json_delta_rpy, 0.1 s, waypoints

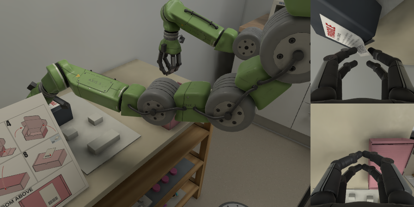R 584 -85 126, 2 0 -100, -100 -1 -2, 0, tips 18 -6 146, 18 7 146, -18 5 146, -18 -8 146. L 786 445 110, 71 24 -66, -51 82 -26, 23, tips 18 20 146, 18 -19 146, -18 -19 146, -18 19 146. Base. Camera -2 667 603, 54 -62 -57, -75 -67 1

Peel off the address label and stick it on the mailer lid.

{"right": {"position": {"x": -0.3, "y": -0.1, "z": 0.3}, "rotation": {"roll": 0.3, "pitch": 0.3, "yaw": 0.0}, "thumb": {"thumb_x": 0.0, "thumb_y": 2.5, "thumb_z": -1.2}, "index": {"index_x": 0.0, "index_y": -3.2, "index_z": -1.1}, "middle": {"middle_x": 0.0, "middle_y": -3.4, "middle_z": -1.5}, "ring": {"ring_x": 0.0, "ring_y": 4.1, "ring_z": -1.6}}, "left": {"position": {"x": 1.0, "y": -7.1, "z": 4.0}, "rotation": {"roll": 5.3, "pitch": 6.6, "yaw": -11.2}, "grip": 0.15, "thumb": {"thumb_x": 0.0, "thumb_y": -2.0, "thumb_z": -1.0}, "index": {"index_x": 0.0, "index_y": 3.0, "index_z": -1.0}, "middle": {"middle_x": 0.0, "middle_y": 3.0, "middle_z": -1.0}, "ring": {"ring_x": 0.0, "ring_y": -4.0, "ring_z": -1.0}}, "base": {"forward": 0.0, "left": -0.5, "turn_left": 0.0}}
